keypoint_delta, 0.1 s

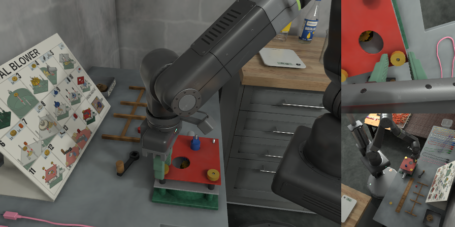R -3 413 406, 0 100 0, -32 0 -95, 35. Base. Camera 514, 2 55 83, 100 -3 0

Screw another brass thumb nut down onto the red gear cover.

R500500500495499502505499499 B500500500
